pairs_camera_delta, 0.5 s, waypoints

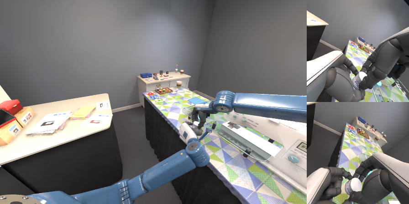R 305 147 713, -1 86 51, -4 -51 86, 38, tips 19 34 177, 34 93 178, 9 94 178, -15 61 79, -32 60 72. L 299 176 722, 70 2 71, 65 37 -66, 24, tips 18 -36 176, 22 -99 178, 9 -64 88, -15 -62 79, -31 -59 72. Camera 637, 0 -87 -49

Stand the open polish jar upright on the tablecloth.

R: position x=+0 y=+0 z=-1 rotation rx=-0.2 ry=-9.8 rz=-4.8 grip=-15 thumb thumb_x=+4 thumb_y=+23 thumb_z=-5 index index_x=-3 index_y=-14 index_z=-4 middle middle_x=+0 middle_y=-9 middle_z=-3 ring ring_x=-1 ring_y=+0 ring_z=+0 little little_x=+1 little_y=+0 little_z=+1 | L: position x=+0 y=-1 z=+0 rotation rx=+0.0 ry=+7.8 rz=+4.4 grip=-15 thumb thumb_x=+3 thumb_y=-19 thumb_z=-4 index index_x=+2 index_y=+20 index_z=-5 middle middle_x=+0 middle_y=+0 middle_z=+1 ring ring_x=+1 ring_y=+0 ring_z=-1 little little_x=+1 little_y=+0 little_z=+0
